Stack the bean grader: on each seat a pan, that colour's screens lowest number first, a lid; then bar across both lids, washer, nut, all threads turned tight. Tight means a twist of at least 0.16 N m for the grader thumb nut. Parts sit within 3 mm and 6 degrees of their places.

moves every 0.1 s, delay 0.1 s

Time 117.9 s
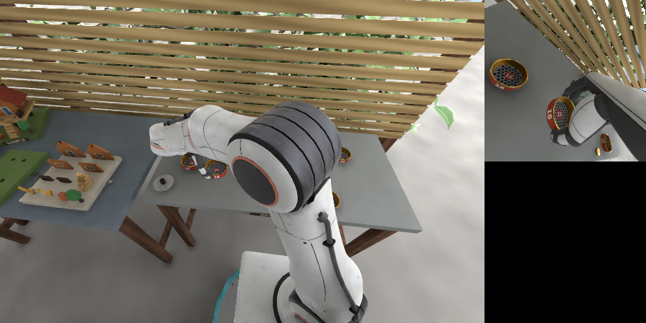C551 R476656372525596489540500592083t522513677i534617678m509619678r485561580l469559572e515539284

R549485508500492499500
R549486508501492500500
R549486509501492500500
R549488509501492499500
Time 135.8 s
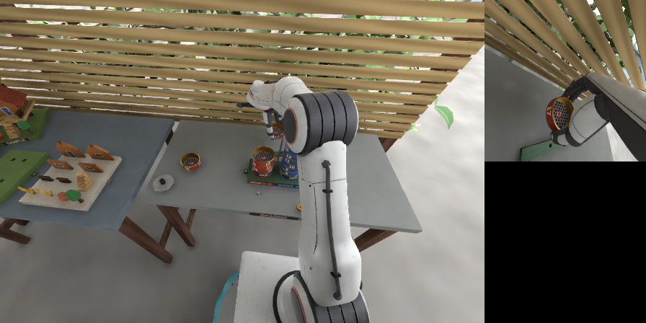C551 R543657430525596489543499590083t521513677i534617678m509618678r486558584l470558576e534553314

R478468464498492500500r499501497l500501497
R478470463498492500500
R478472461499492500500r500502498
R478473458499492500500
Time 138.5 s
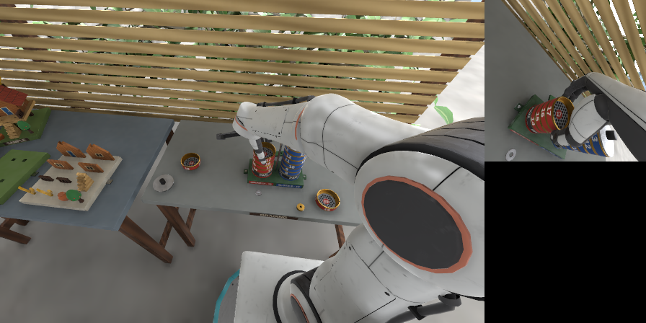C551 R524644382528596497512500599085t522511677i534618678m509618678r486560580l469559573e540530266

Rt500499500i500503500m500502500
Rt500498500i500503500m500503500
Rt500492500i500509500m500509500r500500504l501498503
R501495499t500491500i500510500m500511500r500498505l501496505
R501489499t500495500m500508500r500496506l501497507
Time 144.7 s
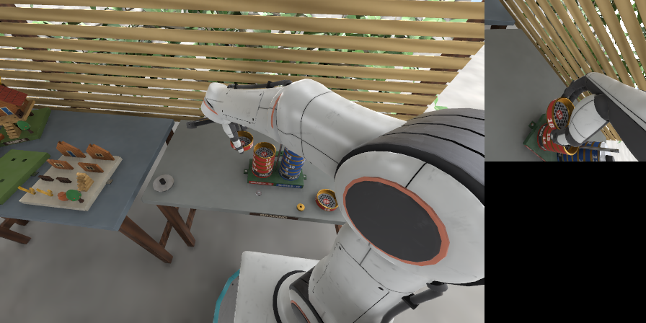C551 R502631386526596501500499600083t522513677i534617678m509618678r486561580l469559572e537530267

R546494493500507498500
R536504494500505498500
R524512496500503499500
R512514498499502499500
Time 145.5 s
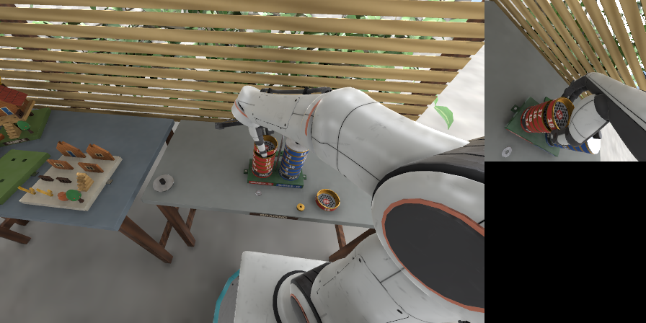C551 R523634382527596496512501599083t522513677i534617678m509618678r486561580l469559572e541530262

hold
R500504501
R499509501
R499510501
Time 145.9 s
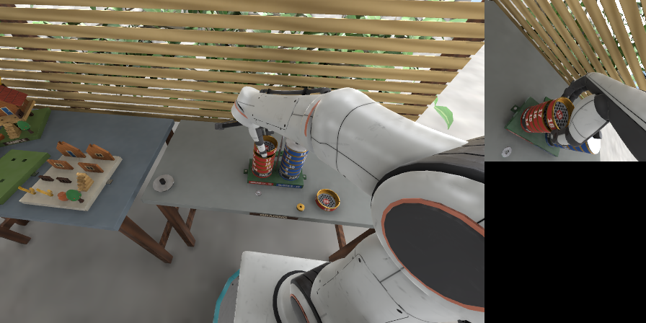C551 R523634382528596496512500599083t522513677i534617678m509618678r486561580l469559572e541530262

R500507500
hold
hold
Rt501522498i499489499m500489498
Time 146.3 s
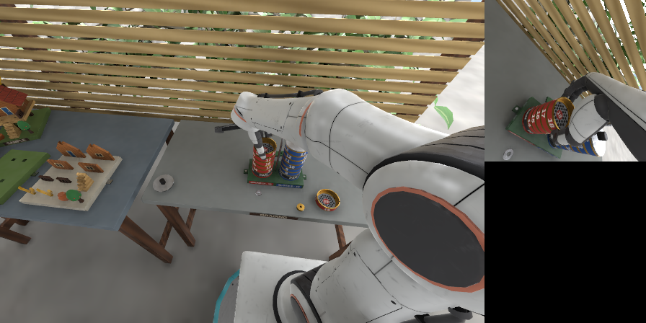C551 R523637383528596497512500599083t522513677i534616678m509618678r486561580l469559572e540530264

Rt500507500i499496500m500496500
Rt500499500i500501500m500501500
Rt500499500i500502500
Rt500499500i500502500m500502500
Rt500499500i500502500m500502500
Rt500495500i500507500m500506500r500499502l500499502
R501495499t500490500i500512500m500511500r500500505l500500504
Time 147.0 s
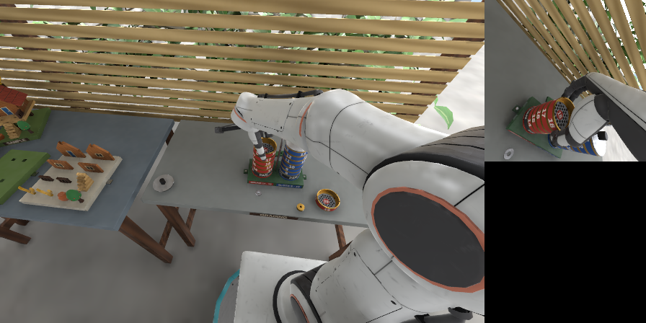C551 R523638383528596496512500599089t522510677i534619678m509621678r486561580l469559572e540530264

R501489499t500493500m500509500r500498505l500499505
R503480500501501500500r500495506l502496506
R506469501500502500500r500496506l501497507
R516464501500505500500r500498505
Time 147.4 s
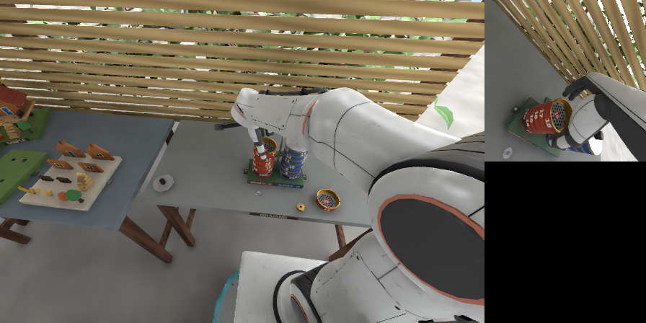C551 R523633383528596497512500599107t522502677i534631678m509631678r486558586l469557578e541530262

R530468500500509500500r500500503
R542476497500512500500r500500503l501500502
R549484494500514500500
R551494491500515500500r500501502
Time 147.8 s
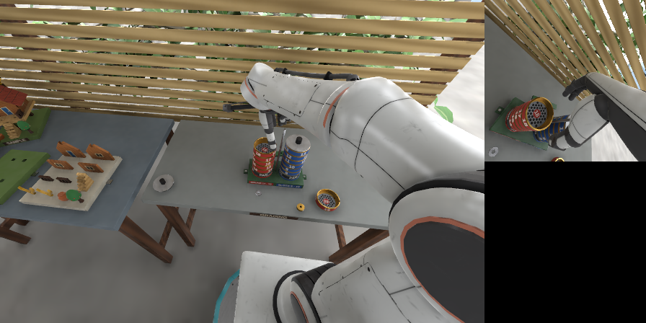C551 R535620383527596494524500597108t522502677i534631678m509631678r486556591l469556583e543529257

R551501489500515499500r500501502
R549511485499514499500
R544521482499513499500
R539529478500513498500
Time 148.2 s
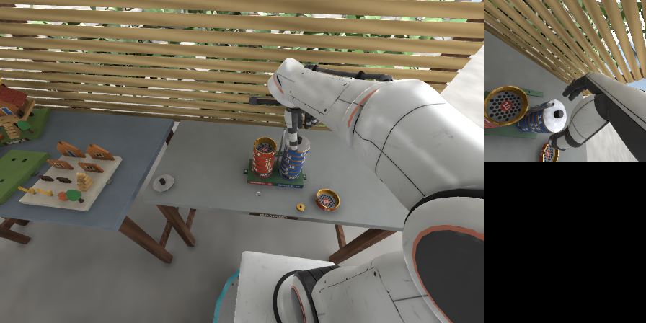C551 R556620378523596488544501590108t522502677i534631678m509631678r486557594l470556584e544529254

R532532476500511498500
R529536474500510499500
R527538474500510499500
R525539473500509499500
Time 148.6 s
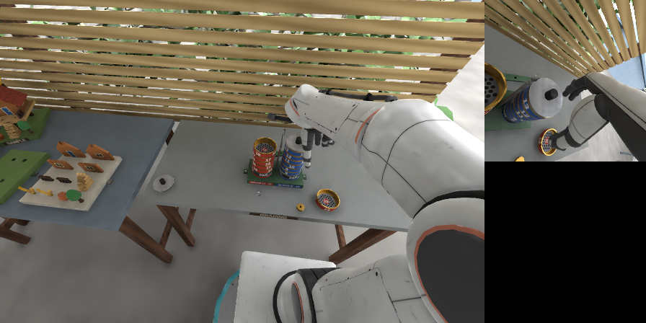C551 R571634368521596484559501581108t522502677i534631678m509631678r486557594l470556584e543529253

R524539473500509499500
R523539473500509499500
R522539473500508499500
R520536474500507499500
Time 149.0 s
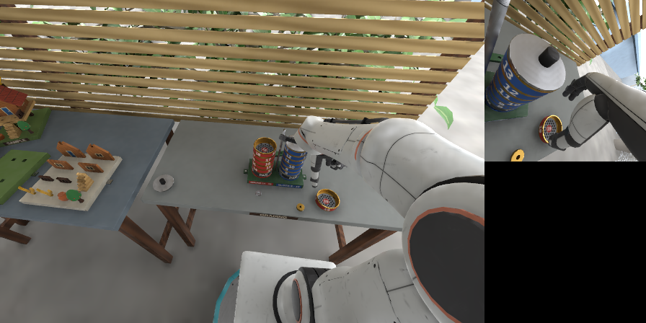C551 R581651356519596481570501571108t522502677i534631678m509631678r486557594l470556584e543529255

R517531478500507499500
R513524483500506499500
R509516489
R505508494500501499500
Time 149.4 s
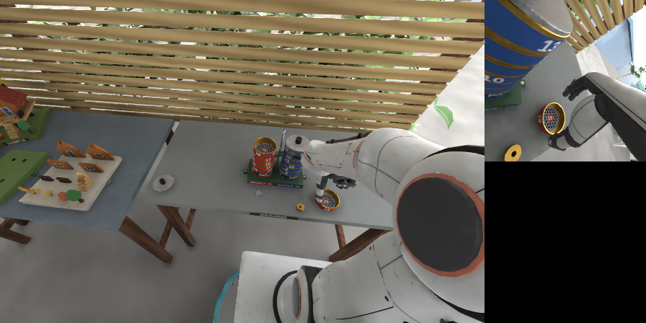C551 R588664346517596479577500564108t522502677i534631678m509631678r486557594l470556584e544530261

hold
hold
hold
hold
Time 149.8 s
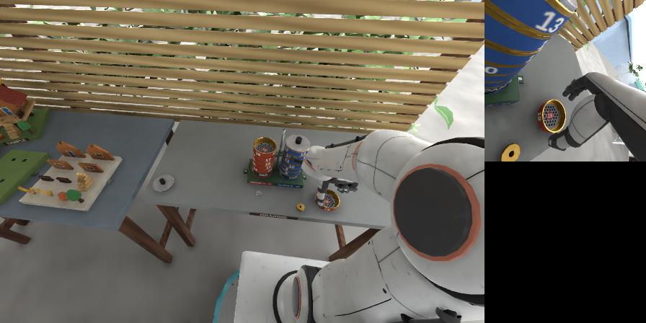C551 R590667345517596479578500563108t522502677i534631678m509631678r486557594l470556584e544530262

R501507500t500502500i499498500m500497500
R501514500t500505500i499496500m500495500
R501518500i500496500m500495500
R500519499t500504500i500496500m500495500
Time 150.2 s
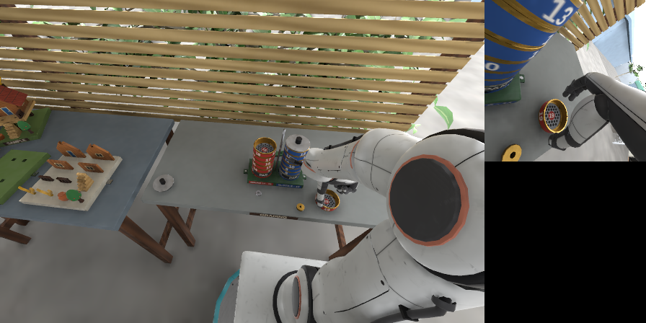C551 R590670345517596479578500563104t522504677i533629678m509629678r486557594l470556584e545530265

R500516499t499504500i500496500m500495500
R500511500t499504500i500496500m500495500
Rt500504500i500496500m500495500
R500501499t500504500i500496500m500495500
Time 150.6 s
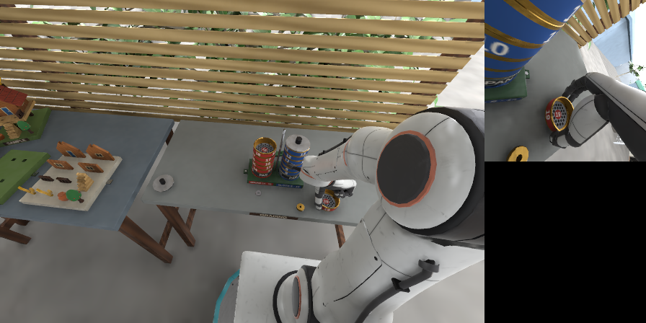C551 R590677345518596479577500563093t521509677i533624678m509622678r486557594l470556584e546531272

Rt500504500i500496500m500495500
Rt500499500i500496500m501500500
Ri500495500
Rt500505500i500499500m500497500
R500498500t501517500i500495500m499492499r500501497l500500497
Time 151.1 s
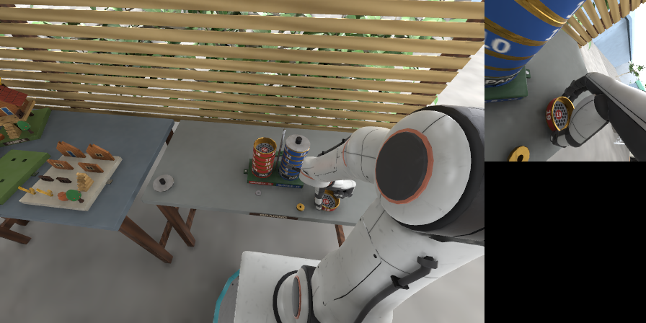C551 R590677345518596479578500563088t521509677i534619678m509619678r486557594l470556584e546531272

R500493500t502528498i499490499m499487498r500500496l501500496
R499485499t501529497i499487499m500486497r500500496
R492473499t501529497i499486499m500485497r499500496l501501496
R482464498500498500500i499485499m500484497r499500496
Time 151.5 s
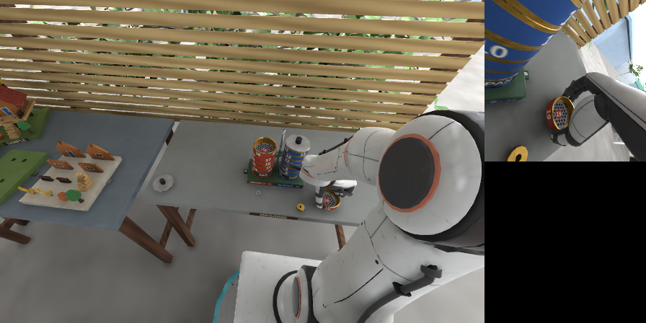C551 R590674345518596479578500563084t522513677i534619678m509618678r486557590l470556581e546531269

R471462497499497500500r500500496l501501497
R462464496499496501500r500501496l500501497
R457467496499494501500
R456470494499493501500m500485497r500501496l500501497
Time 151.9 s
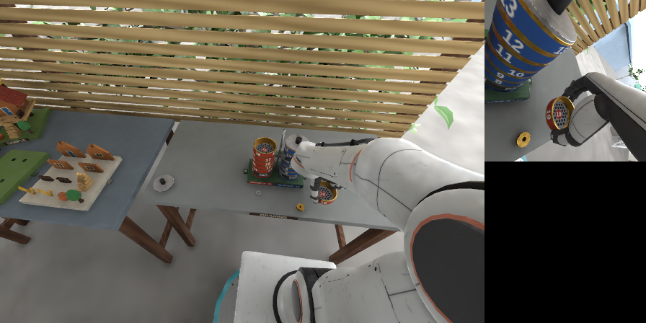C551 R578658344519596480575499566083t522513677i534618678m509618678r486557586l470557577e543530251

R454472492499491501500
R453473492499489502500r500501497l500501497
R454474493498487502500
R454474496498485502500r499502498l500501499
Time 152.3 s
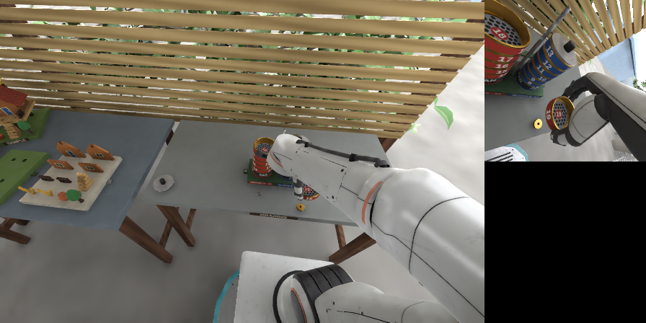C551 R559646342523596483565498576083t522513677i534618678m509618678r486558582l469558574e548532237

R454475503498484502500
R455475510499484502500
R456476517499483501500r500502499
R460477523499484501500
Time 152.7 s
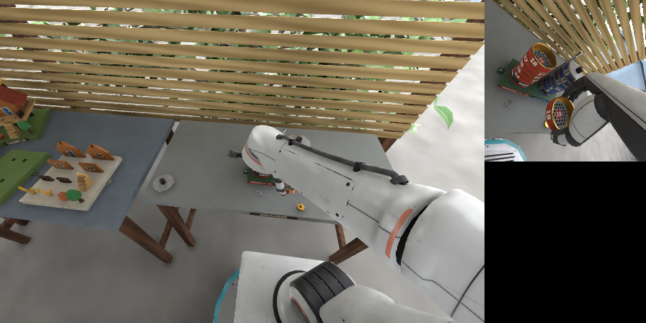C551 R539635343526596488546499589083t522513677i534618678m509618678r486560580l469559572e555533233

R465477532499485502500
R472478539499487502500
R480481544500489501500
R487484548501491501500
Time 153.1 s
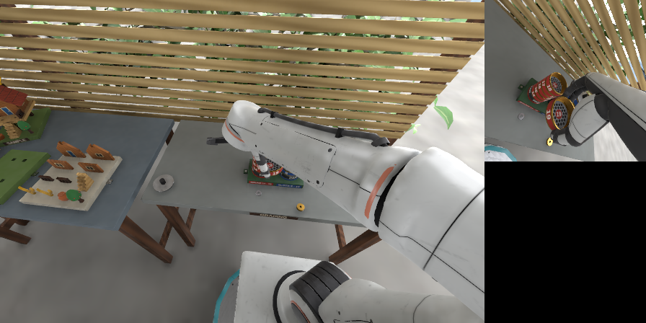C551 R524625356528596492525501597083t522513677i534618678m509618678r486561580l469559572e551531242

R495488549501493501500
R502494545501494501500
R509504534502496501500
R512512521502498501500
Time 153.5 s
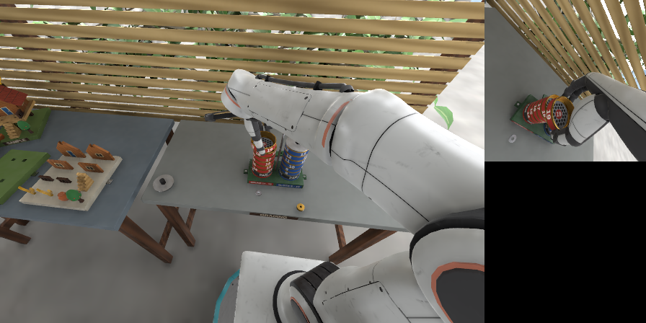C551 R520621376528596494514502599083t522513677i534618678m509618678r486561580l469559572e544529255

R508514510
R504512503502499500500
R502506500
hold
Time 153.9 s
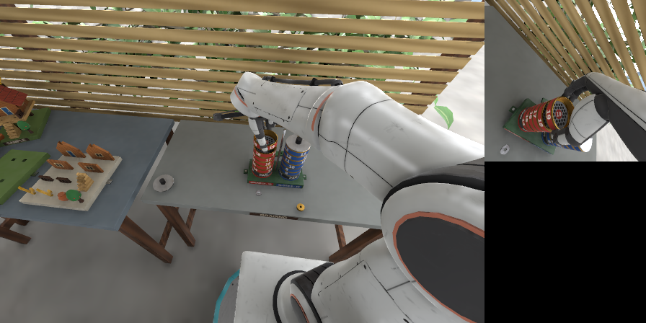C551 R523626382527596496512501599083t522513677i534618678m509618678r486561580l469559572e542530259

hold
hold
R501504500
R501509500
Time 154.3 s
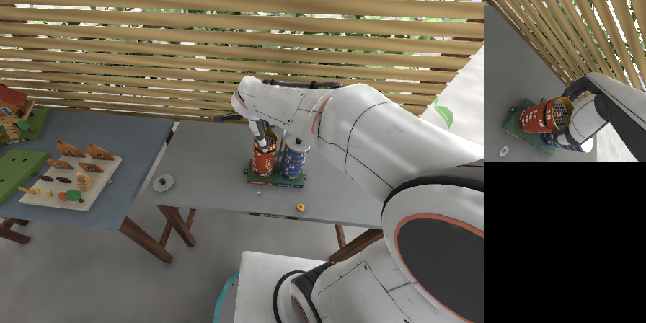C551 R523627382528596497511500599083t522513677i534618678m509618678r486561580l469559572e542530259

R501510500
R501507500
hold
R501501499
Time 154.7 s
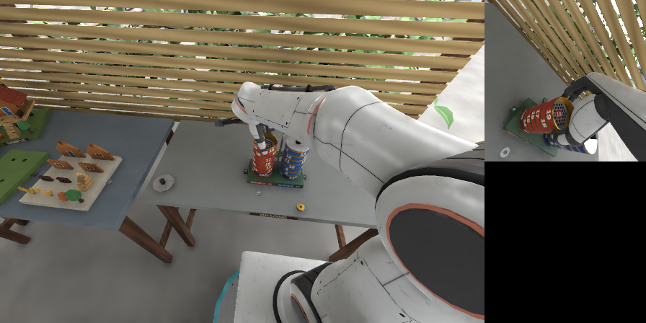C551 R523631383528596497511500599083t521513677i534618678m509618678r486561580l469559572e542530261

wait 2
Rt500515499i499493500m500492499
R501500499t501500500i500499500m500499500
Rt500499500i500501500m500501500
R501499499t500499500i500502500m500502500
R501495499t500499500i500502500m500502500
R501490499t500498500i500503500m500503500
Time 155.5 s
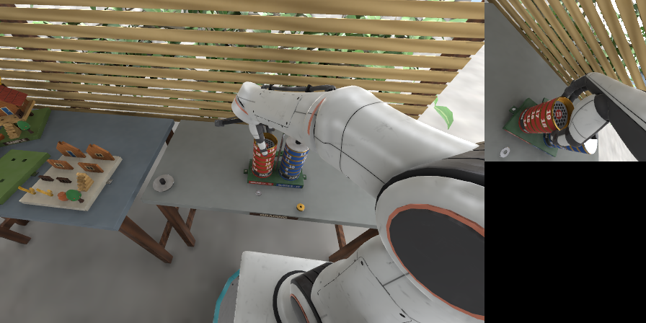C551 R524631383528596497511500599088t521510677i534620678m509620678r486561580l469559572e542530261

R501485499t500493500i500508500m500508500r500497504l501498503
R501485499t500494500r500496505l501496505
R501490500t500497500r500497510l500499506
Rl500499504
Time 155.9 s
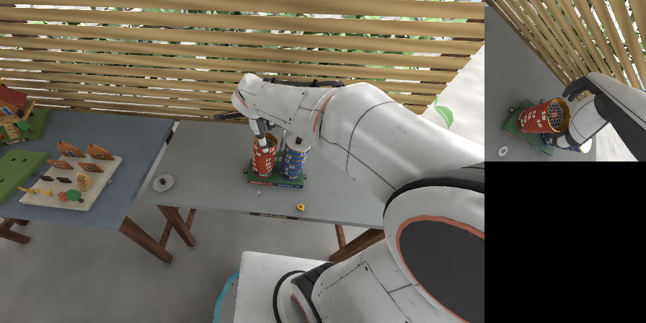C551 R524625383528596497511500599101t521504677i534628678m509627678r486558584l469556576e542530259

Rr500500506
Rr500500503l501500502
R499499499t500502500i499498500m500497500r500500504l501499506
R493499500500499500500t500508500i499492500m500492500
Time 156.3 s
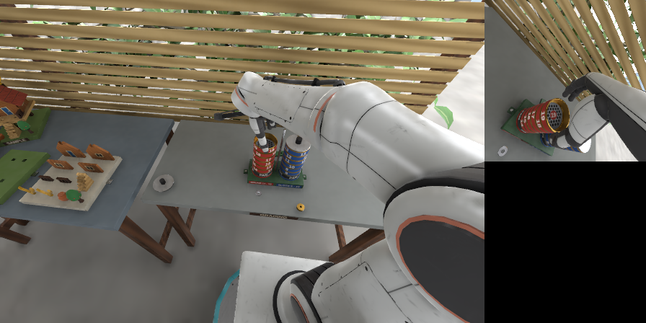C551 R524625383528596497511500599102t521505677i534628678m509628678r486557591l469556580e542530259

R485499502500498500500t500511500i500488500m500488500
R472500503500496501500t500511500i500489500m500488500
R459503502500495501500t500510500i500489500m500488500
R452509498500495502500t500510500i500488500m500488500
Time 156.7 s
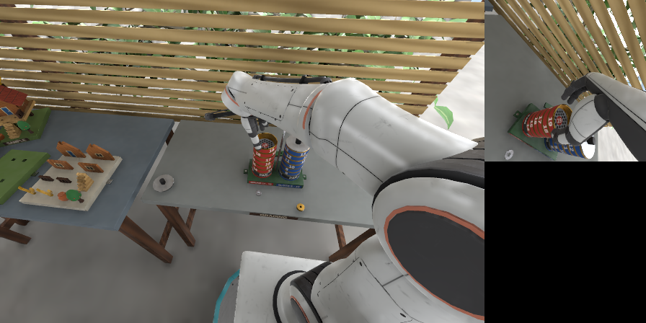C551 R514625384527596498507500600077t521516677i534616678m509615678r486557594l470555585e541530261

R449514495500495503500t500509500i500488500m500488500
R451517493500495504500t500509500i500488500m500489500
R451519491500495504500t500510500i500494500m500495500
R452519490500495505500t500504500i500499500m500499500
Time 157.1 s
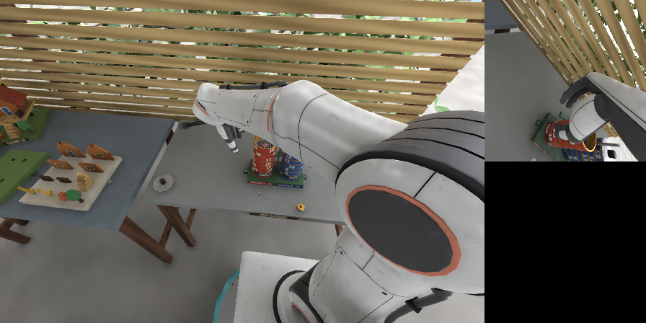C551 R492632382524597500500501600051t521528677i534601678m509600678r486557594l470555585e536531267

R452519490500495506500t500505499i500496499m500495499r500500498l500501499
R452520490500496506500t500501500i500497500m500498500r500500499
R453521489500496506500t500503500i500498500
R452521489500496506500t501512498i499495499m500496499r500500498l501500498
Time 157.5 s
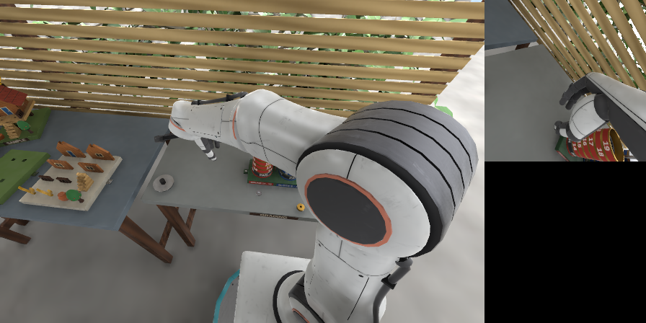C551 R470641378518598501493500600042t521533677i534597678m509597678r486557593l469556584e529532273

R452520490500495506500t500501500i500499500m500499500r500500501l501499501
R452520490499495506500t500499500i500501500m500501500
R453519490499496506500
R452520490500496506500
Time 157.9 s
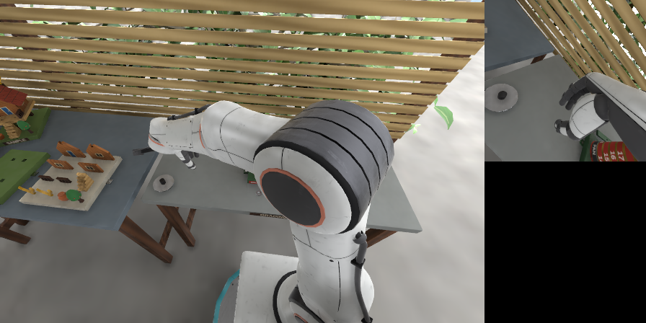C551 R448650373511599501487501599039t521536676i533596678m509596678r486557594l470555585e520536278

R452520490500496505500
R452520490499496504500
R453519491500495504500
R457518492500496504500
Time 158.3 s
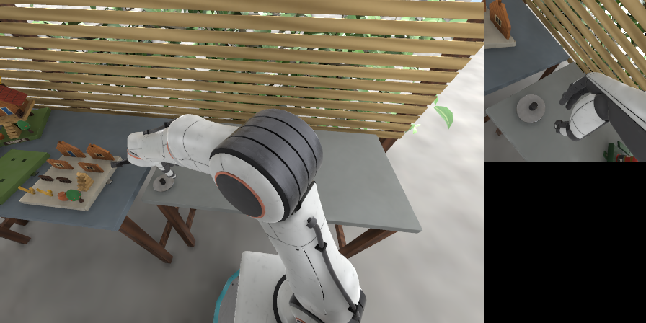C551 R427660369506600500481501598040t521535676i533597678m509597678r486557594l470555585e508542283

R464515492500497503500
R475510495
R486505497500498501500
R494501499
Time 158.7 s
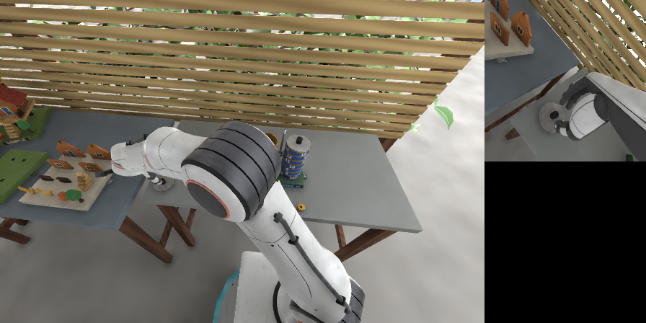C551 R413666366504600501477500597040t521535676i533597678m509597678r486557594l470555585e499548286

hold
hold
hold
R502505500t500502500i500498500m500497500
